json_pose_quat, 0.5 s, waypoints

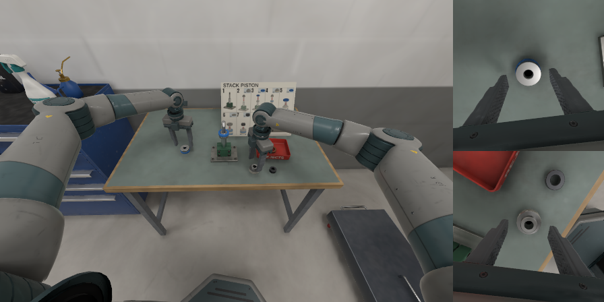R 640 -50 838, 0 0 -100, -89 -46 0, 70. L 721 326 832, 0 0 -100, -1 -100 0, 72. Base. Head 8 45. Camera 137 13 1412, 69 10 -71, 14 -99 0
{"right": {"position": [0.640, -0.050, 0.838], "rotation": [0.001, -0.855, 0.519, 0.002], "gripper": 0.070}, "left": {"position": [0.721, 0.326, 0.832], "rotation": [0.000, 1.000, -0.003, -0.001], "gripper": 0.072}, "base": [0.000, 0.000, 0.000], "head": [0.144, 0.788]}

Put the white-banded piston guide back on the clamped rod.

{"right": {"position": [0.641, -0.051, 0.796]}, "left": {"position": [0.722, 0.325, 0.796]}, "head": [0.144, 0.787]}
